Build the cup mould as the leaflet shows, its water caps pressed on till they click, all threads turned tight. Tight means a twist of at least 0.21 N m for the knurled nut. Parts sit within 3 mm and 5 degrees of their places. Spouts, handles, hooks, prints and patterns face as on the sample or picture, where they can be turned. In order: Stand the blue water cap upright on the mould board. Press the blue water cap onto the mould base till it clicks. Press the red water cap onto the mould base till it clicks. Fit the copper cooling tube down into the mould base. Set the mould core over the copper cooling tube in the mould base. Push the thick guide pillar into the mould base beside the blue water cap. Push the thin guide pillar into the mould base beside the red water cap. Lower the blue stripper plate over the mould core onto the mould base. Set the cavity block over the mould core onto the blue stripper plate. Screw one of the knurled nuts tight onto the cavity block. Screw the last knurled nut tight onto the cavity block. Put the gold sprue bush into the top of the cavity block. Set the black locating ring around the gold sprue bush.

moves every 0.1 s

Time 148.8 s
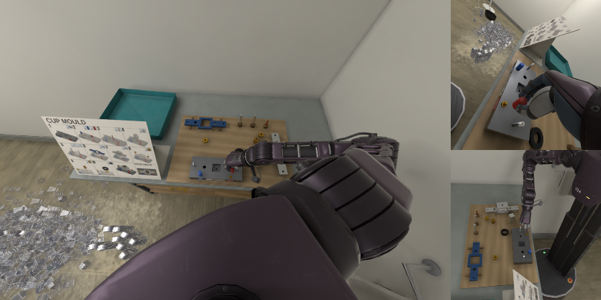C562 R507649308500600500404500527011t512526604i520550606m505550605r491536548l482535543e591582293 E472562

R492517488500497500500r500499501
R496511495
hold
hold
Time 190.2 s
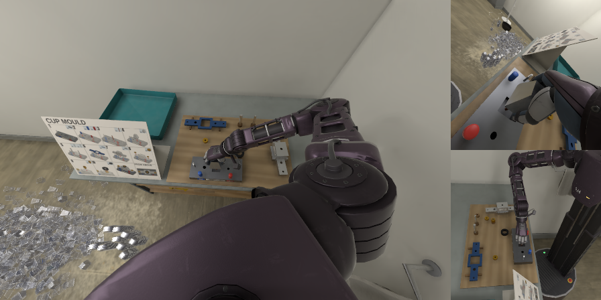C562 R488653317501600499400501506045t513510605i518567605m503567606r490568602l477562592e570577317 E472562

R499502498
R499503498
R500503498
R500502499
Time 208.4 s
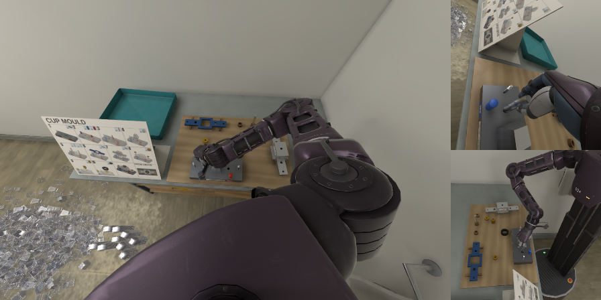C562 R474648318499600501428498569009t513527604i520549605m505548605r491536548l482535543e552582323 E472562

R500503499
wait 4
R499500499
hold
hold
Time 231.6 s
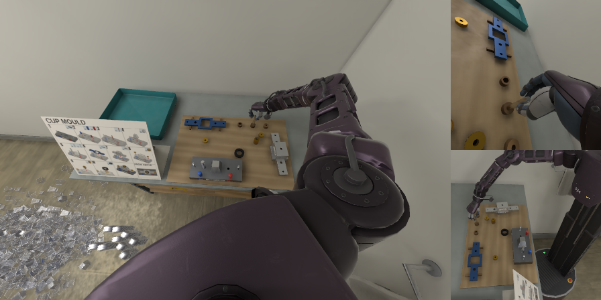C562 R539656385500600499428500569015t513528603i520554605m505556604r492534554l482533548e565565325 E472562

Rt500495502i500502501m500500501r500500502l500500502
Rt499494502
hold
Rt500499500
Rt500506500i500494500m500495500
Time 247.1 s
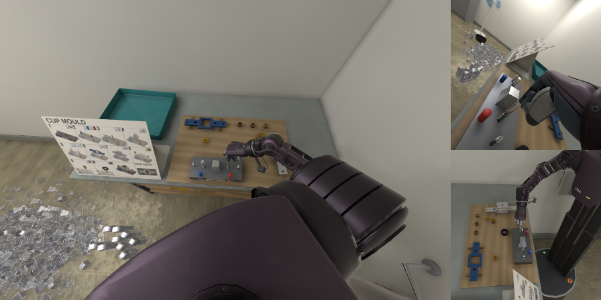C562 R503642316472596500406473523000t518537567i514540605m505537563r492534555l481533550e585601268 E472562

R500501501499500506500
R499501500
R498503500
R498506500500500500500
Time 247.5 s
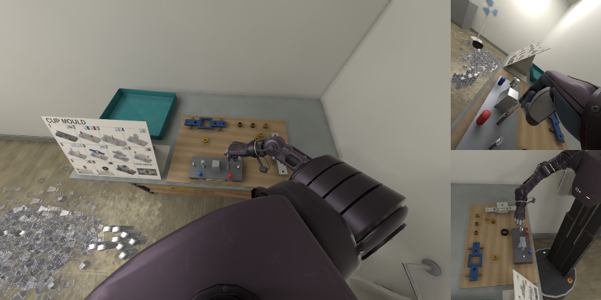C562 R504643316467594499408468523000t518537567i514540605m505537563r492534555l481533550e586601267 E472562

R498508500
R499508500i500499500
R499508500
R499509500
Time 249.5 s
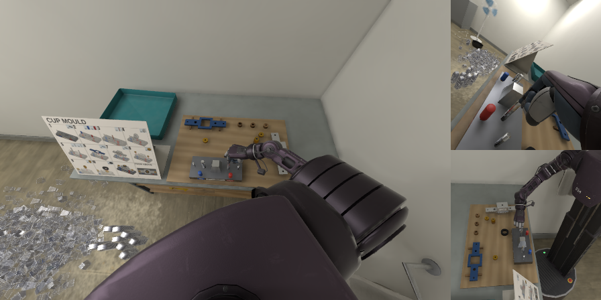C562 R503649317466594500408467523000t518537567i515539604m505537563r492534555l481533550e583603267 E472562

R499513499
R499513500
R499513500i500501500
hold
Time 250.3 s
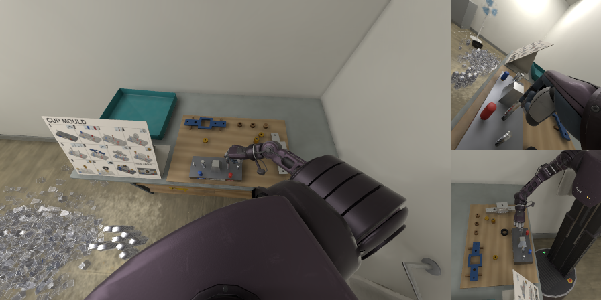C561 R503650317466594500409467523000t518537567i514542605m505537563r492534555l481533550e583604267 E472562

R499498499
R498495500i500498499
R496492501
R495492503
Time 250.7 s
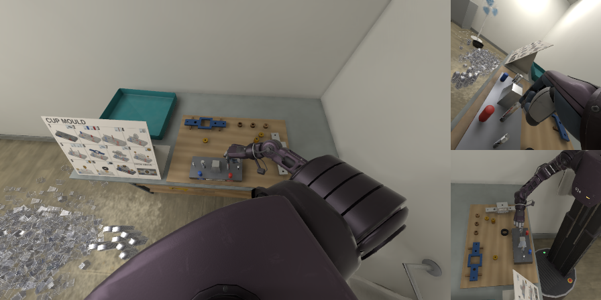C562 R503647317467594499408468523000t518537567i515540604m505537563r492534555l481533550e583603266 E472562

R495494504i500498500
R496497503
hold
Ri500501500
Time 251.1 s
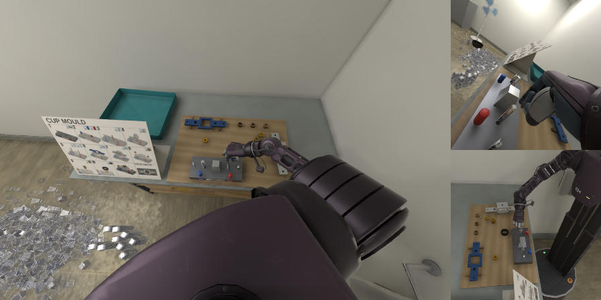C562 R502646318467594499408468523000t518537567i515538604m505537563r492534555l481533550e583603268 E472562

hold
Ri500502501
Ri500499500
Ri500499500
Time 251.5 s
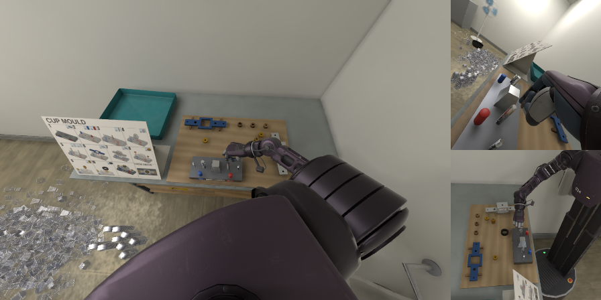C562 R502646318467594499408468523000t518537567i515540605m505537563r492534555l481533550e583603268 E472562

Ri499500500
Ri500501500
R499497500
R499491500e501490501
R499485500i500499500e501482501
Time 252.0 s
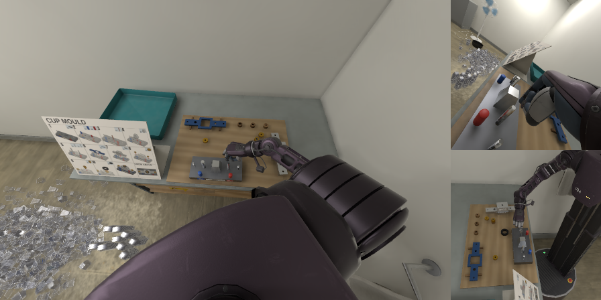C562 R502646318467594499408468523000t518537567i515540604m505537563r492534555l481533550e583603268 E472562

R498482500i500500501e500479501
R498486500e500485500
hold
hold
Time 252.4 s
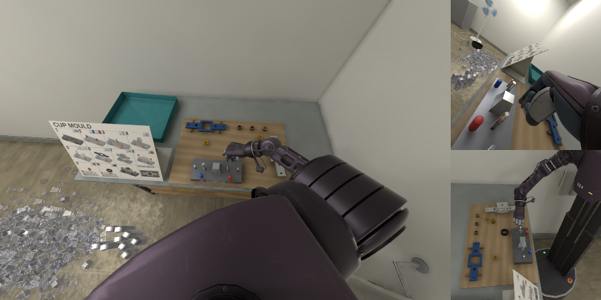C562 R502647318467594499408468523000t518537567i515539604m505537563r492534555l481533550e583603268 E472562

hold
hold
hold
B503505503
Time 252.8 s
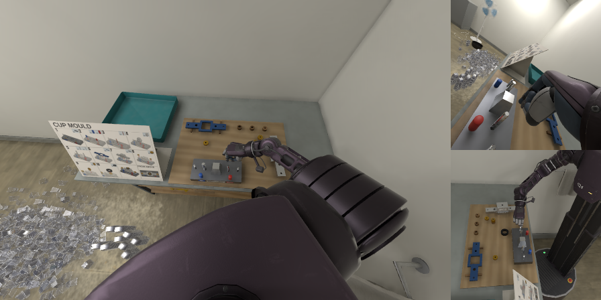C562 R502646318467594499408468523000t518537567i515539604m505537563r492534555l481533550e583603268 E472562

B511516510
B520529519
B526537524
B527539525
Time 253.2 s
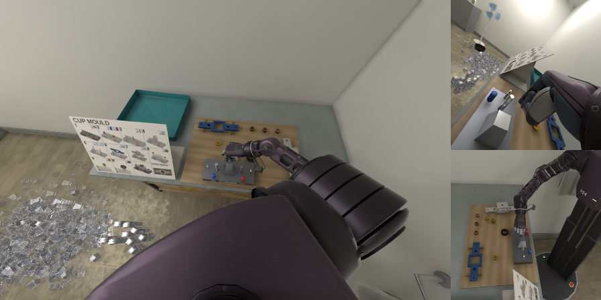C562 R501646318467594499408468523000t518537567i515539604m505537563r492534555l481533550e585603267 E472562

B523533521
B514520514
hold
hold
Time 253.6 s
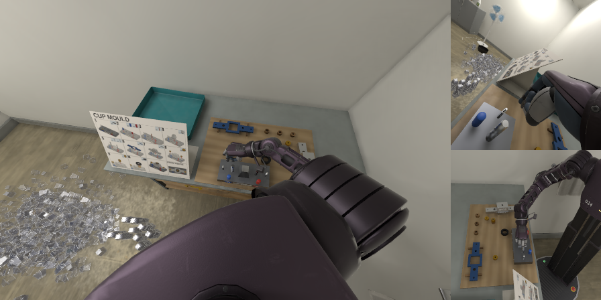C562 R503646318467595499408468523000t518537567i515539604m505537563r492534555l481533550e586603268 E472562

hold
hold
R494500500
hold
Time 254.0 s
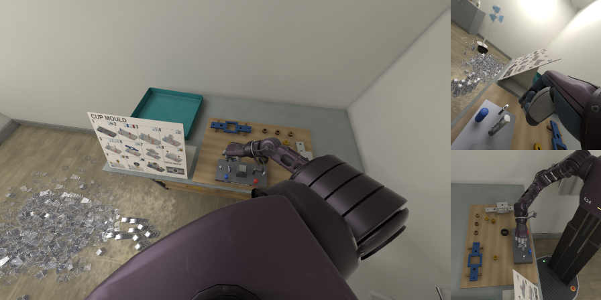C562 R501646318467594499408468523000t518537567i515539604m505537563r492534555l481533550e583603268 E472562

hold
hold
hold
Rt499501505i499508502m500500502r500500501
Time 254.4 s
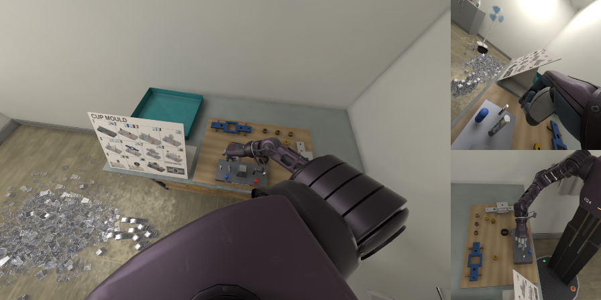C562 R502646318467594499408468523000t518537567i515539604m505537563r492534555l481533550e583603268 E472562

Rt498495522i498523504m500502516r500499510l500499503
Rt496475536i499538503m499520535r499505529l501499520
Rt496459531i502540500m498539538r497533545l498518538
Rt497457516i504533496m499550527r498554537l494548535
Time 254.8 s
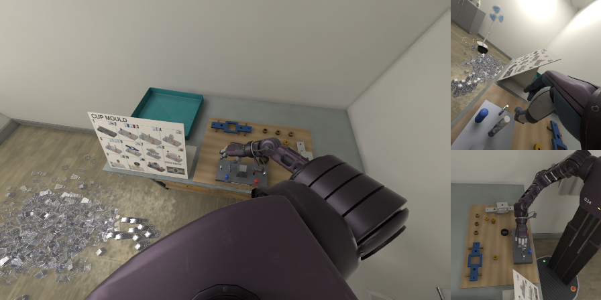C562 R502646318467594499408468523030t514519601i514571608m503551595r491538584l482531569e583603268 E472562

Rt498472502m500531510r499545520l494554518
Rt499486498m500519501r499530502l497537501
Ri501506498m500508499r500512498l500517494
Rm500506500r500507498
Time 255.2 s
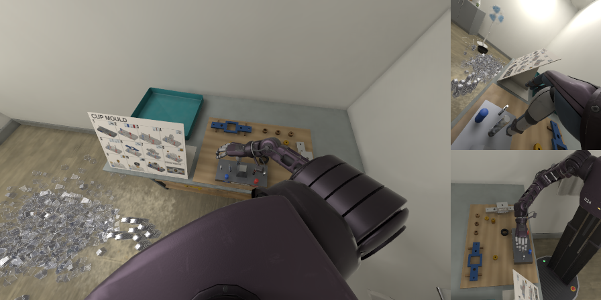C562 R502646318467594499408468523080t513490603i517585605m503587605r489587603l476584588e583603268 E472562

hold
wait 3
R498499501
R495497505501501503500
R489494514502504508500e495503504
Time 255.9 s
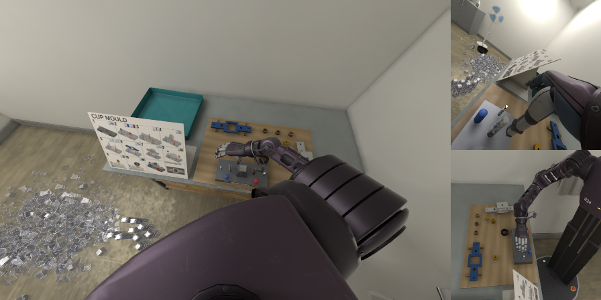C562 R501646319466594500409467523080t512489603i517587605m503590605r490590602l476587586e583603268 E472562

R484490525504508513500e492506507
R480485538506512517500e488508511
R480481552508517520500e484510513
R484478564509523521500e480510517
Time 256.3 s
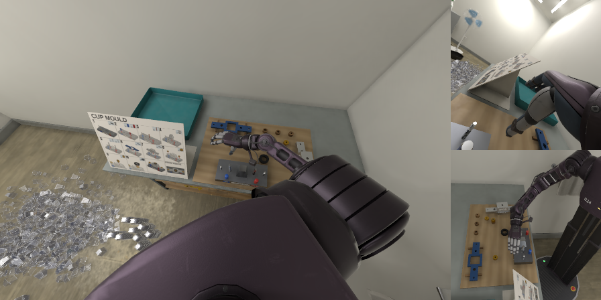C562 R494640333447584513422446533080t512489603i517587605m503590605r490590602l476587586e578606273 E472562

R491479575508530521500e477511519
R501484582506536518500e473511522
R512493586502541514500e470509525
R522505583496543508500e468507526
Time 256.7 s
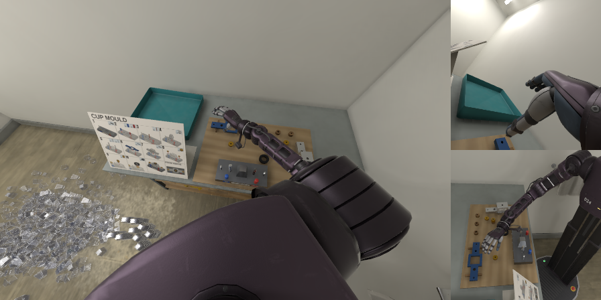C562 R494633365441567545459427555080t512489603i517587605m503590605r490590602l476587586e568610281 E472562

R528519575490543503500e467505528
R529533560482540498500e467502528
R527539543476536495500e467499528
R521544526471530492500e468495527
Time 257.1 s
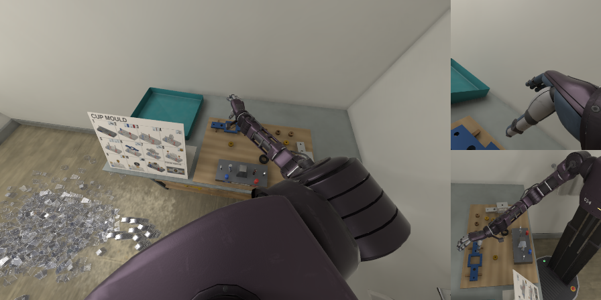C562 R505642389466575556493438578080t512489603i517587605m503590605r490590602l476587586e555611292 E472562

R512544509468522491500e471494525
R504539497468515492500e474493523
R498532489470509494500e478492520
R494523486474505495500
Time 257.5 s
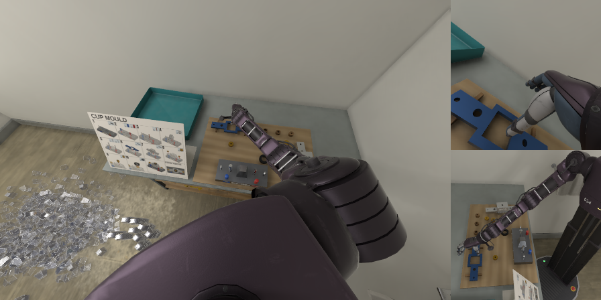C562 R510660392487596526513476596080t512489603i517587605m503590605r490590602l476587586e545608301 E472562

R494515486480503497500
R495508489487501498500
R497503494
R499500498498500500500
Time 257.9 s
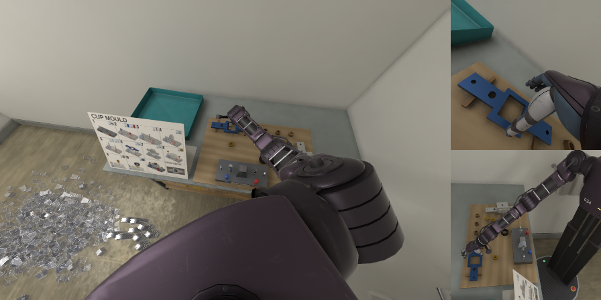C562 R508666386491600502516500599080t512489603i517587605m503590605r490590602l476587586e541606305 E472562

R500499499
hold
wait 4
R499499498
hold
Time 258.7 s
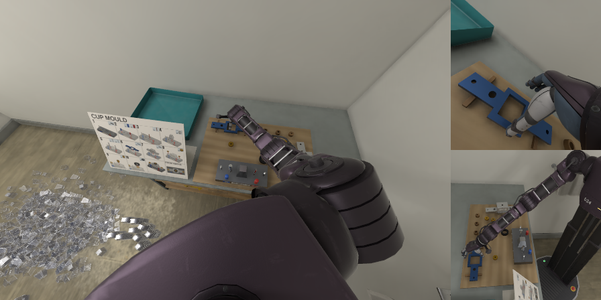C562 R508666386491600501516500599080t512489603i517587605m503590605r490590602l476587586e541606305 E472562

hold
R500499499
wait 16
R499505499t500501501
R499512498
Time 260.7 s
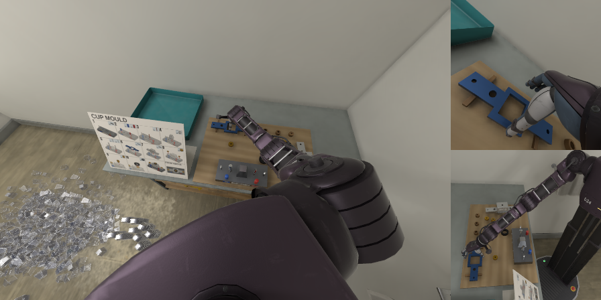C562 R508667386491600501516500599080t512489603i517587605m503590605r490590602l476587586e541607305 E472562

R499520497
R499523497i500502499
R499521497
R500516498
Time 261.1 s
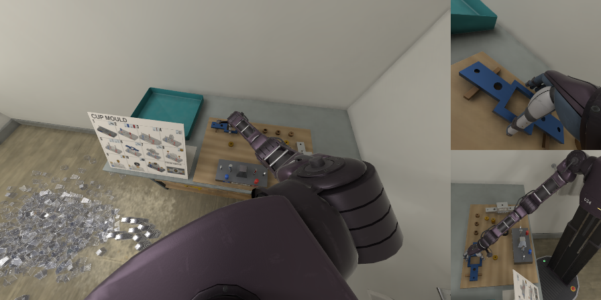C562 R508675385491600501516500599080t512490603i517586605m503590605r490590602l476587586e537607305 E472562

R500509499
hold
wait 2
Rt500508501i500497500m500495500r500495500l500497502
Ri500497500
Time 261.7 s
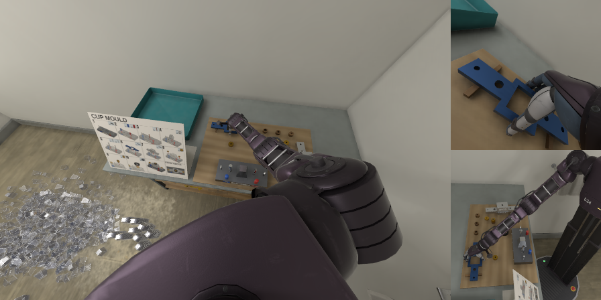C562 R508677385491600501516500599080t512492604i517585606m503589605r490589602l476587586e535606305 E472562

Rt500507501i501500500r500495500
Rt500501501i500504499m500495500r500495500l500497501
Rm500495500r500495500l500496502
Rr500495500l500498501
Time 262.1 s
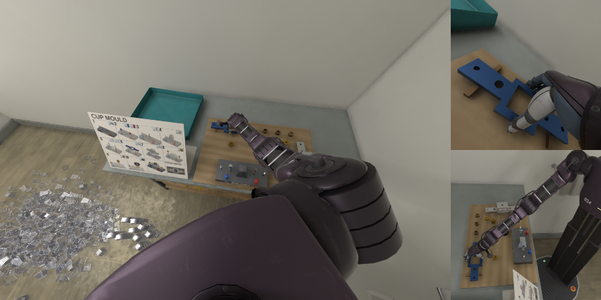C562 R508677385491600501516500599079t512493604i518586605m503583605r490583602l476583588e535606305 E472562

Rt500506501i500499500m500499500r500499500l500498501
Rt500519502i500492502m500497500r500498500
Rt501532502i500486503m500494500r500496501
Rt501533500i500485503m500491500r500494501
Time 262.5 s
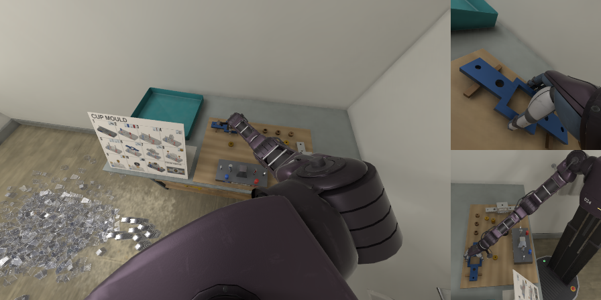C562 R508677385491600501516500599074t513497605i517584606m503583605r489583602l477581589e535606305 E472562

Ri500485502m500489500l500499500
R499500499t500530499i500484502m500488500
Rt499530499
Rr501494501
hold
R500498499
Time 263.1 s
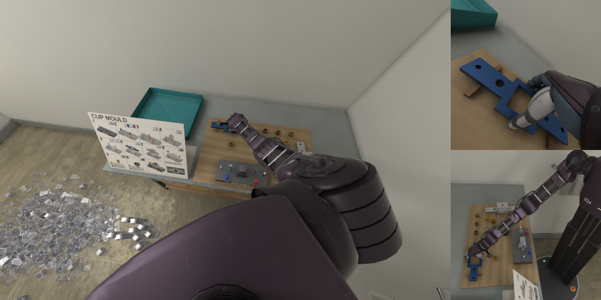C562 R508677385491600501516500599073t513497605i517583606m503583605r489583602l477580589e535606305 E472562

R500492499
R500483497
R500471492
R502464482
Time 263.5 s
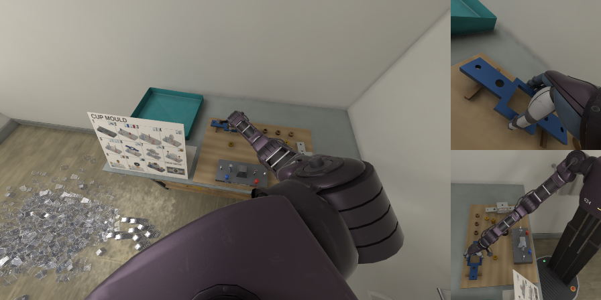C562 R508673385491600501516500599073t513497605i518583606m503583605r490583602l477580589e540608303 E472562

R505461469t498531499m501489500
R507463456
R508469447e539507468
R508475443e537505467
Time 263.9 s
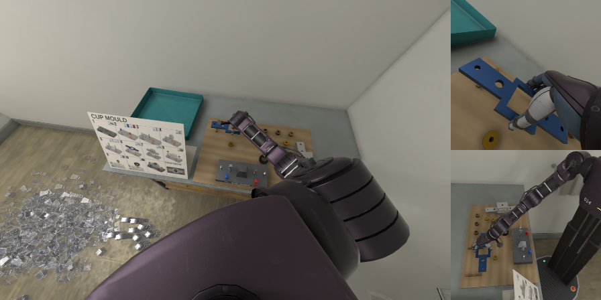C562 R510658369491600502516500599073t512497605i518583606m504583605r490583602l477580589e554611292 E472562

R509481441e534503464
R509485440e531502462
R509489440e528500461
R509492439e526498460
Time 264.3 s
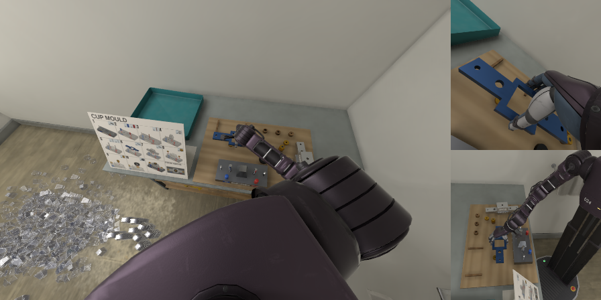C562 R514652347491600502516500599073t512497605i518583606m504583605r490583602l477580589e566612278 E472562

R510495438e525495458
R509498440e522493457
R508501446e518493460
R506504454e513493464
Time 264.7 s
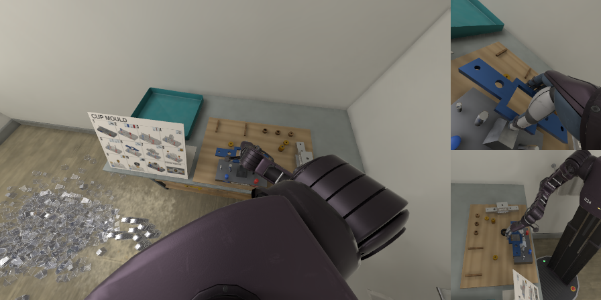C562 R518651324491600502516500599073t512497605i518583606m504583605r490583602l477580589e575610261 E472562

R504507468t501531499i499486502e505496468
R502508479e497500471
R500506490
hold
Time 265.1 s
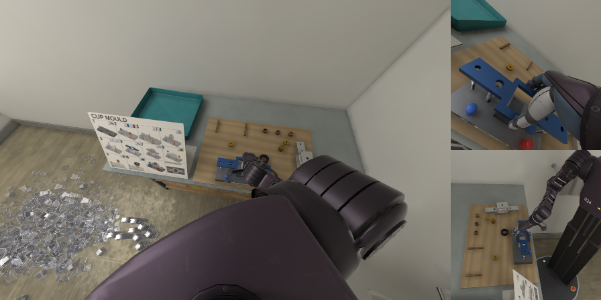C562 R519653314491600501516500599073t512497605i517583606m504583605r490583602l477580589e575610250 E472562

R499500500500500499500
hold
hold
R499499500
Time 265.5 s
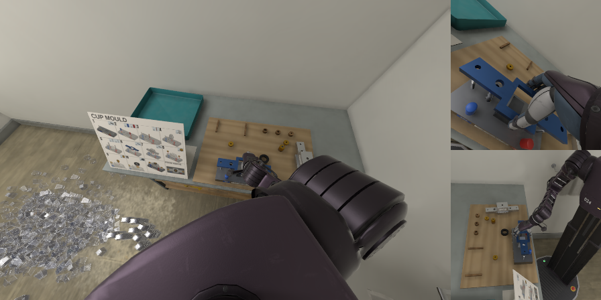C562 R520654314492600501516500599073t512498605i517583606m504583605r490583602l477580589e575610250 E472562

hold
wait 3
R498500501
hold
hold
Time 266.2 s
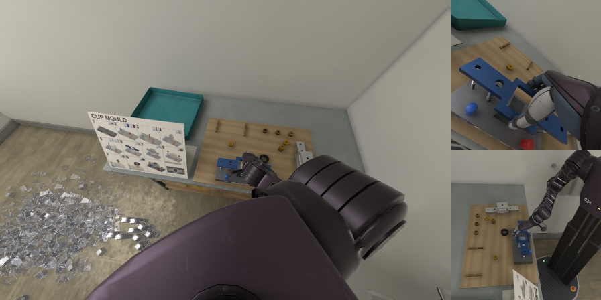C562 R519654314492600501516500599073t512498605i517583606m504583605r490583602l477580589e575610250 E472562

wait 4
R499500499
R498500498501499499500
R498501499
R498502500500500500500
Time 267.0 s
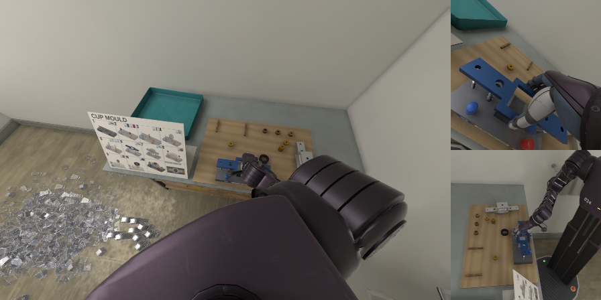C562 R519654314492600502515499599073t512498605i517583606m504583605r490583602l477580589e575610250 E472562

R499503500
R499504500
R499504500
R499504500
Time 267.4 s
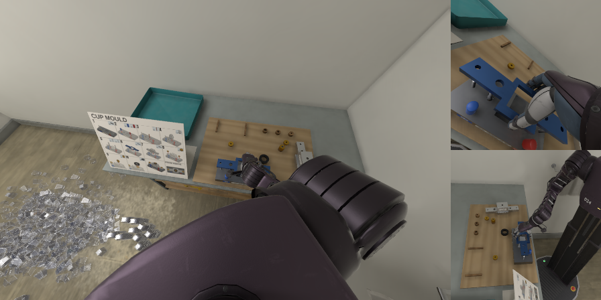C562 R519656314492600502515500599073t512498605i517583606m504583605r490583602l477580589e574610250 E472562

R499504500
R499504499
hold
hold
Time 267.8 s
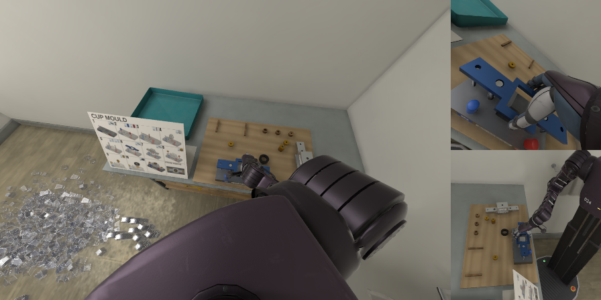C562 R519657314492600502515500599073t513498605i517583606m504583605r490583602l477580589e574610249 E472562

Rt499530499
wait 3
R499502500
R499504500
R499506500
R499506500
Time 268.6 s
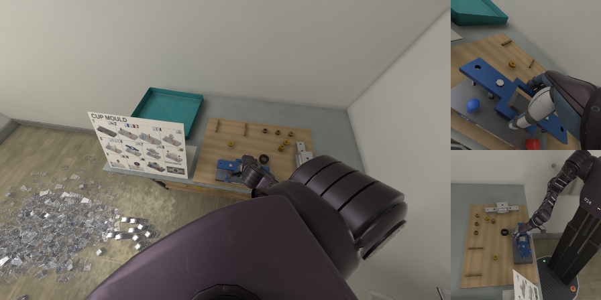C562 R519659314492600502515500599073t513497605i517583606m504583605r490583602l477580589e574610249 E472562

R499507500
R499506500
R499506499
R499507499
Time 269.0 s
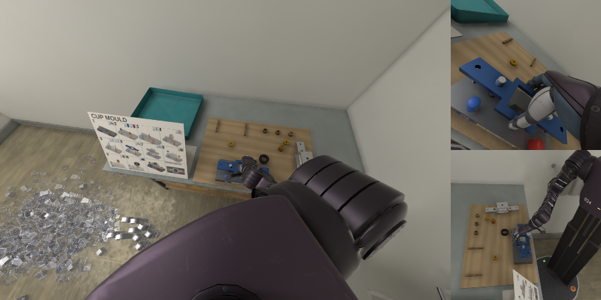C562 R519662314492600502515500599073t512497605i517583606m504583605r490583602l477580589e573611249 E472562

R499508500
R499508500
R499505500
hold
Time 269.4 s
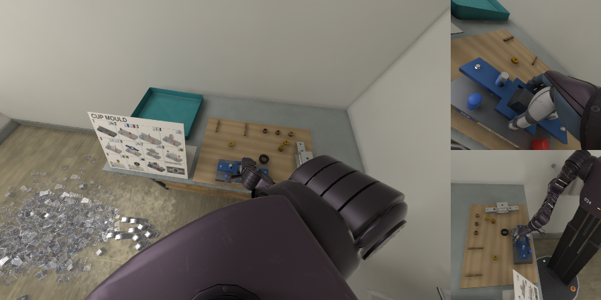C562 R519665314492600502515500599073t512497605i517583606m504583605r490583602l477580589e572611248 E472562

hold
hold
R499503500
R499507500
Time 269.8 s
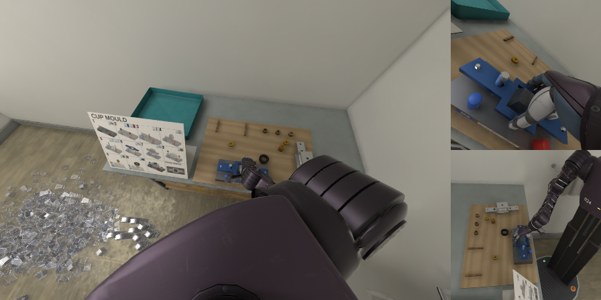C562 R519665314492600502515500599073t512497605i517583606m504583605r490583602l477580589e572611248 E472562

R499509500
R499509500
R499508500
R499508500
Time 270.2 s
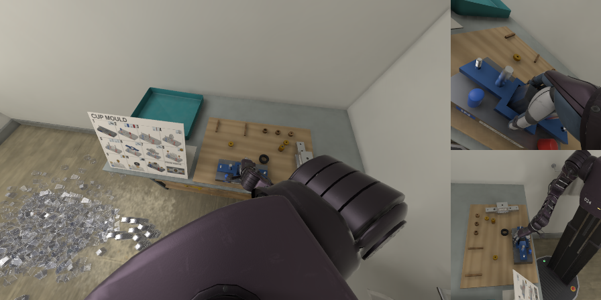C562 R519669314492600502515500599073t512497605i517583606m504583605r490583602l477580589e571612248 E472562

R499506500
R499504500
R499502500
hold
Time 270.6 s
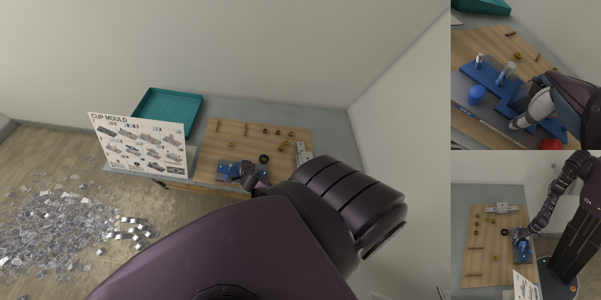C562 R519672314492600502515499599073t512497605i517583606m504583605r490583602l477580589e571612248 E472562

hold
Rt499515501i500493501m500494500r500497500
Rt500499500i500499500m500499500r500499500
Rt500498500i500502500m500502500r500502500
Rt500497500i500504499m500505500r500504500l500504499
Rt500496499i500504499m500507500r500507500l500508497
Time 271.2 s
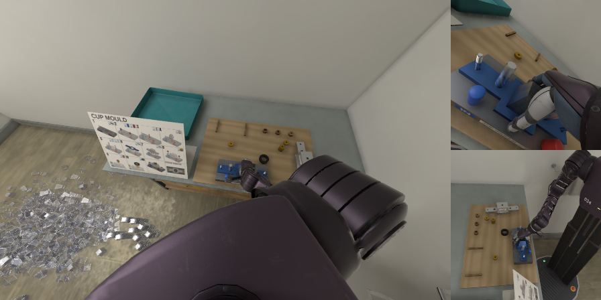C562 R519671314492600502515499599078t512494604i517585605m503585605r490585602l476581589e570612248 E472562

Rt500495499i500503499l500510495
Ri500502499m500503500l500506497
Rl500503498
Ri500501500
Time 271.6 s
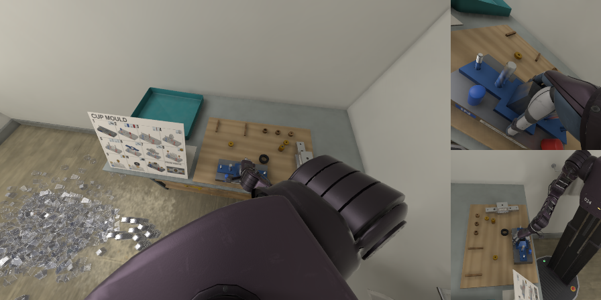C562 R519671314492600502515500599080t512489603i517588604m503590605r490590602l476589585e571612248 E472562

Ri500501500l500499501
hold
hold
hold
hold
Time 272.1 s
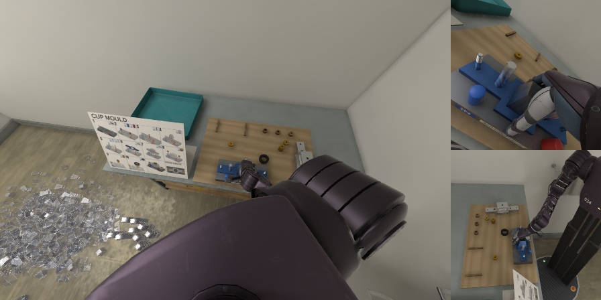C562 R519671314492600502515499599080t512489603i517589604m503590605r490590602l476588586e571612248 E472562

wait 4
R499498500e502496503
R499492500e502491503
R499487500e501486502
R498486500e500485500
